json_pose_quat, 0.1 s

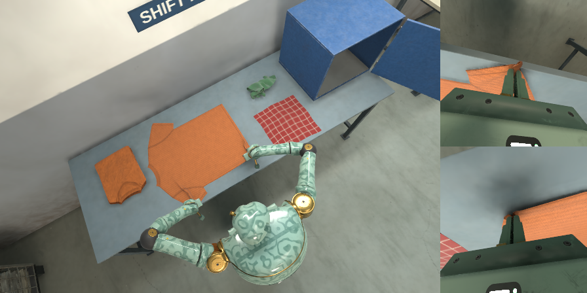R 539 -215 27, 28 2 -96, -1 100 2, 3. L 431 257 27, 22 0 -97, -1 100 0, 4. Base. Camera 61 81 1547, 39 -10 -92, -48 -87 -11
{"right": {"position": [0.539, -0.215, 0.027], "rotation": [0.141, -0.002, 0.990, 0.009], "gripper": 0.003}, "left": {"position": [0.431, 0.257, 0.027], "rotation": [0.113, -0.006, 0.994, 0.000], "gripper": 0.004}, "base": [0.000, 0.000, 0.000]}

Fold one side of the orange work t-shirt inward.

{"right": {"position": [0.512, -0.216, 0.028], "rotation": [0.115, -0.001, 0.993, 0.006]}, "left": {"position": [0.404, 0.257, 0.028], "rotation": [0.064, -0.006, 0.998, 0.000], "gripper": 0.001}}
